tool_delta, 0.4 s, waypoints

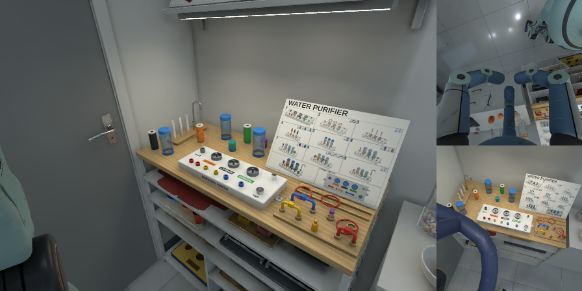R -62 250 -80, 1 100 -1, -3 1 100, 18, tips 0 -17 133, 15 9 133, -15 9 133. Base. Camera 591, -3 48 88, 100 5 0

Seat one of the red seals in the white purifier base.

R500500500500500500499t500500500i500500500m500500500 B508505518
